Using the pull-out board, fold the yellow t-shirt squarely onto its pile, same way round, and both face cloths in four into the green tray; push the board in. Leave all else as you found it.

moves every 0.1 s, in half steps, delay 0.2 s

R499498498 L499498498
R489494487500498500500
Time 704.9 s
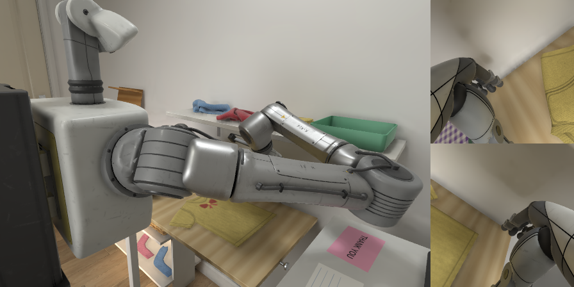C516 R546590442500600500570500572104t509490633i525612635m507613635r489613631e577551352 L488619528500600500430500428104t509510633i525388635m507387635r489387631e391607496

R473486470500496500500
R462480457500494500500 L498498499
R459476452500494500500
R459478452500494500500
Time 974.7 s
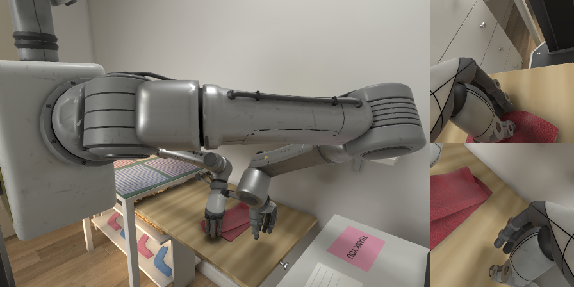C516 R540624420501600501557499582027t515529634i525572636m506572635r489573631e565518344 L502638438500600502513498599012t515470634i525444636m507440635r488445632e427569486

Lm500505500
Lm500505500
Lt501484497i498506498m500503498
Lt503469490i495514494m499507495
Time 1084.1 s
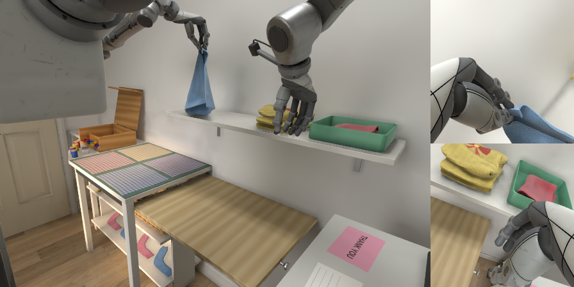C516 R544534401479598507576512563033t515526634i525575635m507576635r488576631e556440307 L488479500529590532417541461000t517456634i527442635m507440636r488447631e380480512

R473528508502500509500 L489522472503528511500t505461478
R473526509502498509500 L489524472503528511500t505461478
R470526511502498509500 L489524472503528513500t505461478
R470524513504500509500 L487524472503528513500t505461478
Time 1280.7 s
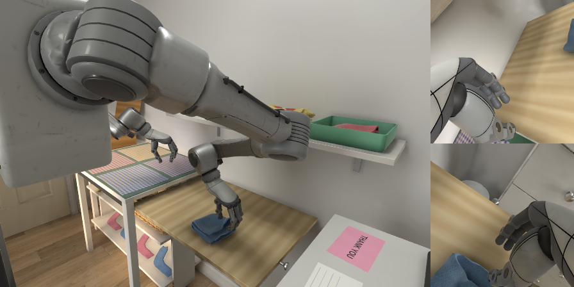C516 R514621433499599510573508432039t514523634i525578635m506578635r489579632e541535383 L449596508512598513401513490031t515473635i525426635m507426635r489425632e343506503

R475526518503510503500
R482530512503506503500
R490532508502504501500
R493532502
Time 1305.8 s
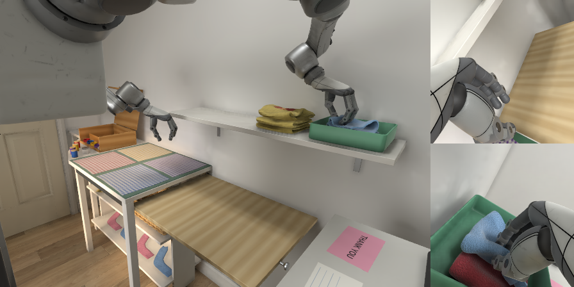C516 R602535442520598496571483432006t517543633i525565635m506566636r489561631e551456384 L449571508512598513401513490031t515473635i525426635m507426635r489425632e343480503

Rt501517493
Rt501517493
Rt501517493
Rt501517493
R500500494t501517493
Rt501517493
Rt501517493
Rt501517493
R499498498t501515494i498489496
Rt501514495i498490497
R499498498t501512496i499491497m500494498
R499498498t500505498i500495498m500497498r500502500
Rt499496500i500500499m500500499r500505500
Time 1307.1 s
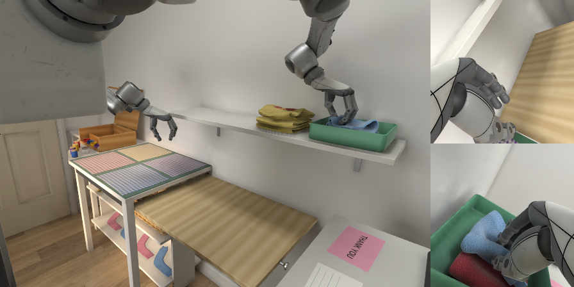C516 R602535442520598496571483432007t517543633i524565635m506566636r489561631e551456384 L449571508512598513401513490031t515473635i525426635m507426635r489425632e343480503

R496498499t498489501i500506500m500505500r500510500
R497494497t498488501i500507500m500506500r500509500
R499484498t498490501
R501476496t499497500i500502500m500501500
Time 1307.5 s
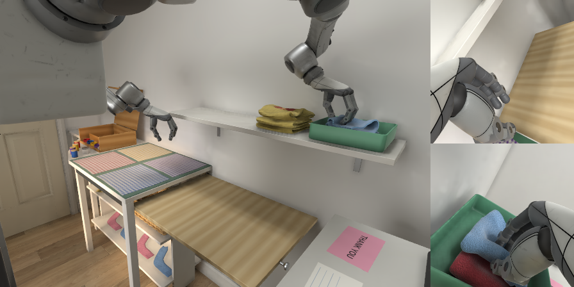C516 R601535442520598496571483432018t516535634i525568635m506569635r489569631e551456385 L449571508512598513401513490031t515473635i525426635m507426635r489425632e343480503

R499472496
R500466492502498501500i500499500
R502454484505496503500t500501500e506466477
R502442478509492506500
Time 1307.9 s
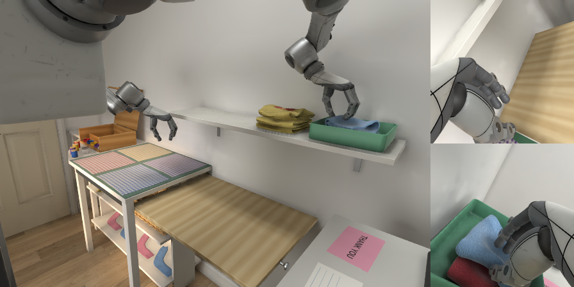C516 R601530442520598496571483432026t515529634i525572635m506571635r489572631e551454384 L449571508512598513401513490031t515473635i525426635m507426635r489425632e343480503

R503438474511492507500
R503440472509490506500
R503444474509488506500
R500458477507490506500
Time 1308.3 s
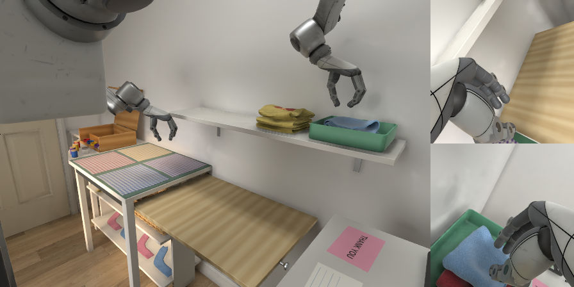C516 R601519439517599503575489435025t515530634i525571635m506571635r489572631e553445375 L449571508512598513401513490031t515473635i525426635m507426635r489425632e343480503

R500478485503494503500
R500494494
hold
hold
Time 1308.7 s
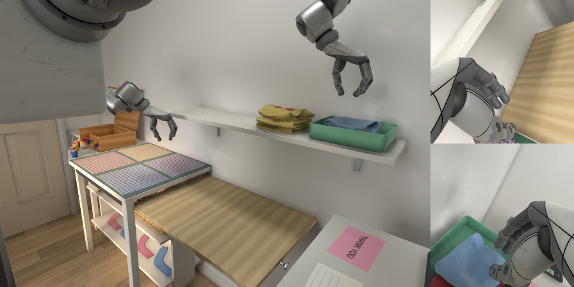C516 R601512436513599507579494439025t515530634i525571635m506571635r489572631e555439366 L449571508512598513401513490031t515473635i525426635m507426635r489425632e343480503

hold
R498488483500490500500i500501500
R495478472500480500500
R493476463500474500500
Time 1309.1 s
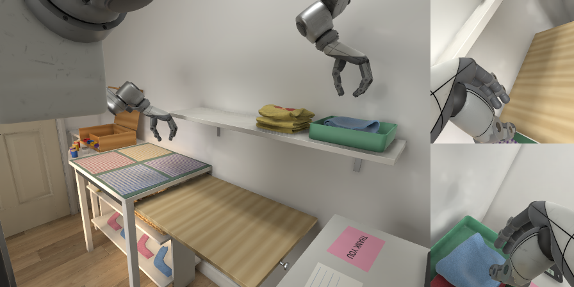C516 R601512436513599507580494440025t515530634i525571635m506571635r489572631e555439366 L449571508512598513401513490031t515473635i525426635m507426635r489425632e343480503

R491480463500470500500t500499500m500501500
R491484463499468498500
R493484465499468498500m500501500r500501500
R493484465499470498500
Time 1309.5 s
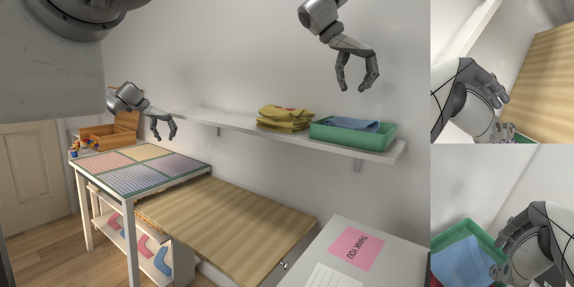C516 R600508429512599510590493457026t515529634i525572635m506572635r489572631e557434355 L449571508512598513401513490031t515473635i525426635m507426635r489425632e343480503

R491486465498470499500
R491486465498470499500
R491486465499470498500t500499500i500501500m500501500r500501500
R490488466499470498500
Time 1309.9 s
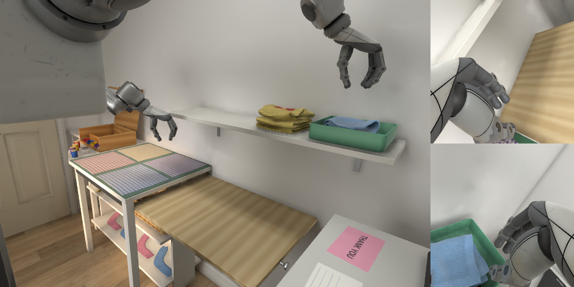C516 R598505423512599511597491478027t515529634i525572635m506572635r489573631e558431341 L449571508512598513401513490031t515473635i525426635m507426635r489425632e343480503

R487492470497472497500i500501500m500501500
R489494472497472497500
R489496472497472495500
R487498472499472496500
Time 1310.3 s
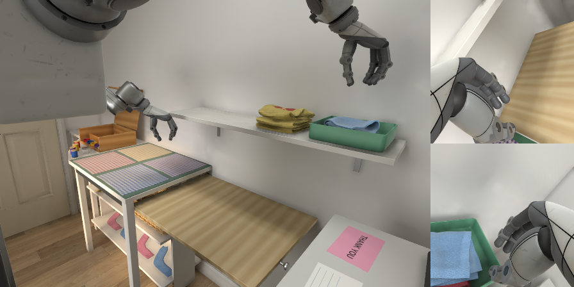C516 R596503417512599511599488499029t515528634i525573635m506573635r489574631e557430329 L449571508512598513401513490031t515473635i525426635m507426635r489425632e343480503

R487496472499472498500t500499500i500501500m500501500r500501500e491498454
R487496470497472497500
R487496472497472497500t500499500
R487496472499472496500
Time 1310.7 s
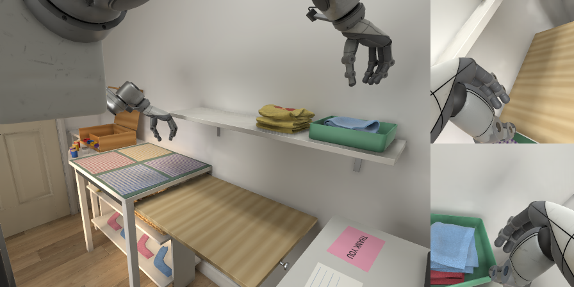C516 R594503411512599512597486519030t515528634i525574635m506574635r489574631e555430318 L449571508512598513401513490031t515473635i525426635m507426635r489425632e343480503

R488496474499474496500
R492496482499482498500
hold
hold
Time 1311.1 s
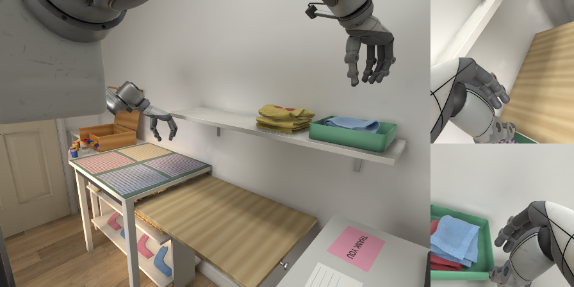C516 R592502406513598513591483538031t515527634i525574635m506574635r489575631e553431307 L449571508512598513401513490031t515473635i525426635m507426635r489425632e343480503

R498500499
hold
hold
R497498497
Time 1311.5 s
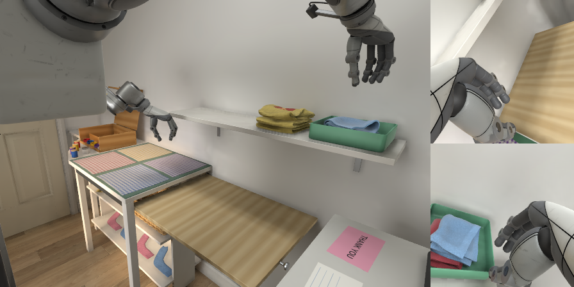C516 R592502406513598512590483539031t515527634i525574635m506574635r489575631e553431306 L449571508512598513401513490031t515473635i525426635m507426635r489425632e343480503

hold
hold
hold
R504512516m500499500
R510526532498498501500t500501500i500499500m500498500r500498500
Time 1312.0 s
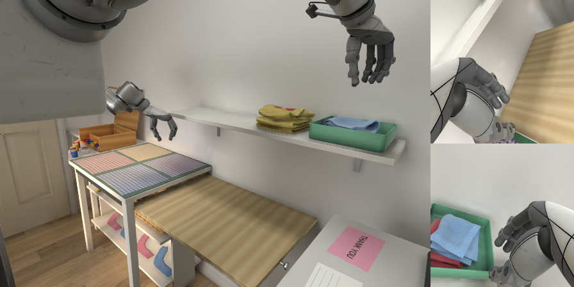C516 R592502406513598513590483539031t515527634i525574635m506574635r489575631e553431306 L449571508512598513401513490031t515473635i525426635m507426635r489425632e343480503

R512536542t500504500m500499500
R514536543t501509498i499496499m500498499r500498500
R513534538498500499500t500501500i500498500m500499500
R510534534t500503499i500499500m500498500
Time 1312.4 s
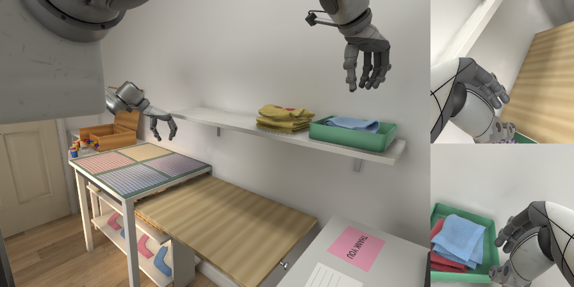C516 R593507411512599511590485540029t515529634i525573635m506573635r489573631e555432313 L449571508512598513401513490031t515473635i525426635m507426635r489425632e343480503

R507534529499498498500t499496501i500502501m500500501
R509536523t499500500i500501500m500499500e511512546
R509536521499498498500t500498501i500500501m500501500
R508538518i500499500m500500499
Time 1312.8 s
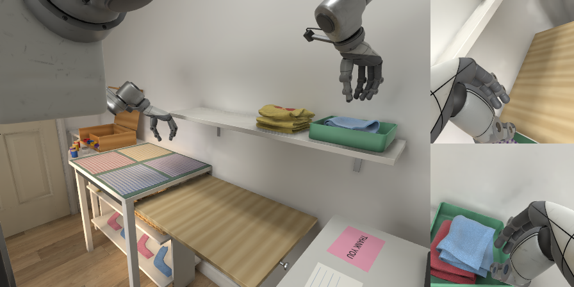C516 R596515419512599510590485541023t516532633i525572635m506571635r489572631e558435323 L449571508512598513401513490031t515473635i525426635m507426635r489425632e343480503

R506540518t500499500
R506536516501498498500
R502522509m500500501
hold
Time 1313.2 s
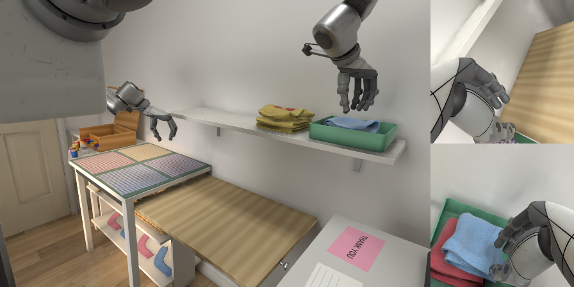C516 R598523424512599509590485542025t515530634i525571635m506571635r489572631e560438330 L449571508512598513401513490031t515473635i525426635m507426635r489425632e343480503

R499498498500500500500
hold
R499498498
R499500498t500499500
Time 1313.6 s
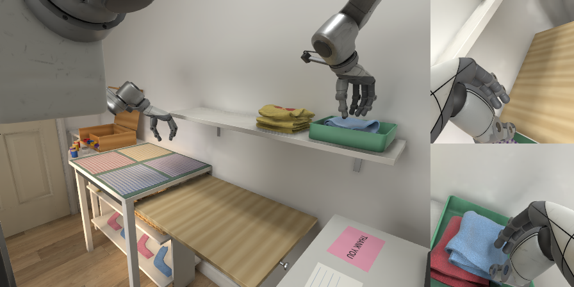C516 R599526425513599509589484543025t515530634i525571635m506572636r489572631e561439332 L449571508512598513401513490031t515473635i525426635m507426635r489425632e343480503

R500510500
R502520501499500502500i500501500m500501499
R502526501499500504500
R502524499499500504500m500501500
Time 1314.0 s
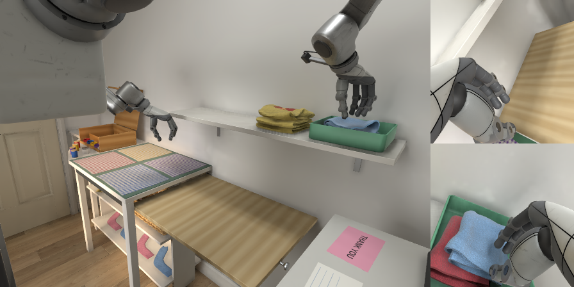C516 R599527425513599509589485543026t515529634i525571635m506572636r489572631e561440332 L449571508512598513401513490031t515473635i525426635m507426635r489425632e343480503

R501520498
R501516498
R499512498500500500500
R499510498
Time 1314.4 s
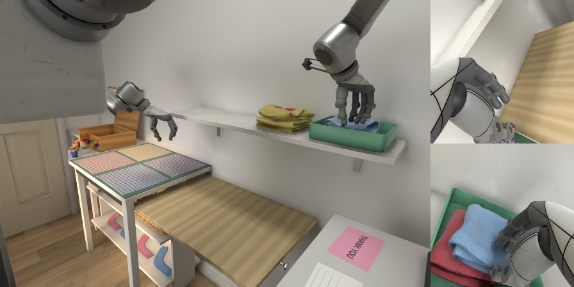C516 R600532426510599508589487543027t515529634i525572635m506573635r489572631e562442334 L449571508512598513401513490031t515473635i525426635m507426635r489425632e343480503

R499506498
hold
hold
hold
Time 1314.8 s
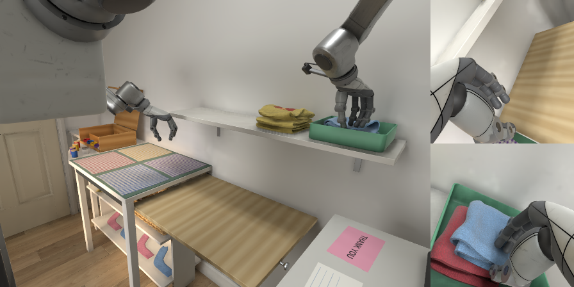C516 R600535426510599508589487543027t515529634i525572635m506573635r489572631e562444335 L449571508512598513401513490031t515473635i525426635m507426635r489425632e343480503

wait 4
R500498500499500502500r500498500
R502496501497500503500t500505499i500498499m500498499r500495500
R504496501t500501500i500499500m500499500r500499500
R504498499501500498500t500503500i500497500m500496500r500497500
R502500499503500497500t500502501
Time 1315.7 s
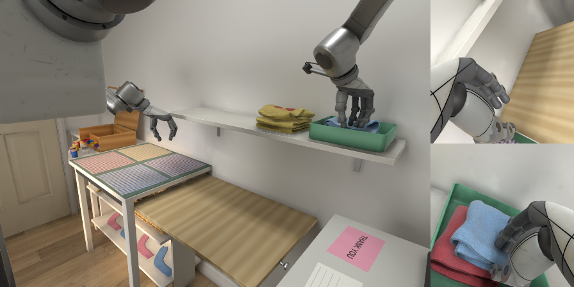C516 R600535426509599507590489543024t515531634i525571635m506572635r489569631e562444335 L449571508512598513401513490031t515473635i525426635m507426635r489425632e343480503

R502498499503500497500t500503500i500496500m500495500r500496500
R502498499503500497500t501504500i500497500m500495500r500497500
R502498499503500495500t501504500i500496500m500495500r500496500
R502500499504500493500t501504500i500496500m500496500
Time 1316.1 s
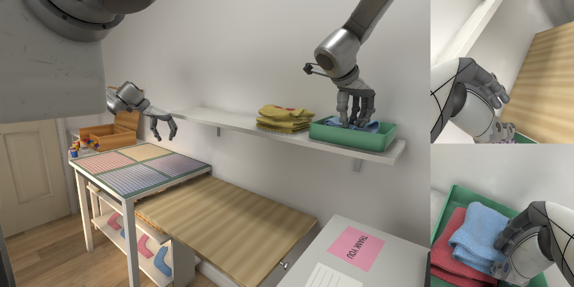C516 R601534426511599508589487543017t516534634i525567635m506567635r489566631e562444336 L449571508512598513401513490031t515473635i525426635m507426635r489425632e343480503

R500498500502500492500i500496500
Rt500507498i500497499m500498499r500496500
R498498499t501515495i499493497m500496498r500495500
Rt502521492i498489496m500494497
